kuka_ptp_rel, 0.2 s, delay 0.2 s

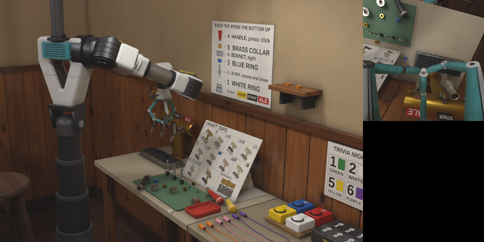R joints 56 42 -68 108 66 -96 20, 540 -178 221, -1 0 -100, 75 66 -1, 16, tips 0 -14 167, 13 7 167, -12 7 167. Torso joints 528. Base. Camera -1595 -1310 882, 87 42 -25, 43 -90 0

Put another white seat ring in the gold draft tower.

PTP_REL {A1 3.31, A2 -6.66, A3 0.12, A4 -10.35, A5 -0.51, A6 -0.29, A7 0.91}
GRIP(0.8)
